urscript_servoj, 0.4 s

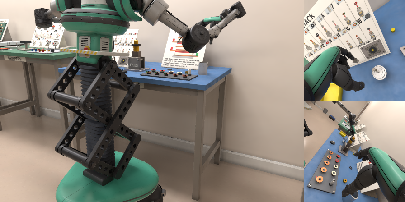R joints 38 42 4 81 105 -110 -70, 464 -312 981, 0 43 -90, 0 90 43, 96, tips 15 -12 123, 21 106 124, 4 106 125, -13 107 122, -28 104 102. L joints -23 75 20 127 44 -67 57, 435 382 878, -2 -2 -100, -94 -34 2, 48, tips 15 -4 125, 15 -90 125, 7 -43 74, -10 -40 66, -22 -39 60. Torso joints 241. Base. Camera -789 -927 1049, 76 58 -30, 61 -79 -1
servoj([0.6631, 0.7279, 0.0777, 1.4196, 1.8321, -1.9274, -1.2212]) # right
rq_move(0) # right
set_thumb([0.015, -0.012, 0.123]) # right
set_index([0.021, 0.106, 0.124]) # right
set_middle([0.004, 0.106, 0.125]) # right
set_ring([-0.013, 0.107, 0.122]) # right
set_little([-0.028, 0.104, 0.102]) # right
servoj([-0.4044, 1.3085, 0.3574, 2.2121, 0.7721, -1.1684, 0.9928]) # left
rq_move(129) # left
set_thumb([0.015, -0.004, 0.125]) # left
set_index([0.015, -0.090, 0.125]) # left
set_middle([0.007, -0.043, 0.074]) # left
set_ring([-0.010, -0.040, 0.066]) # left
set_little([-0.022, -0.039, 0.060]) # left
set_torso([0.241])
set_base([0.000, 0.000, 0.0000])

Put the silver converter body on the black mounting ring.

servoj([0.6643, 0.7269, 0.0752, 1.4223, 1.8303, -1.9260, -1.2185]) # right
servoj([-0.4055, 1.3063, 0.3588, 2.2082, 0.7748, -1.1650, 0.9881]) # left
rq_move(128) # left
set_thumb([0.015, -0.004, 0.124]) # left
set_little([-0.021, -0.039, 0.059]) # left
set_base([0.002, 0.092, -0.0009])
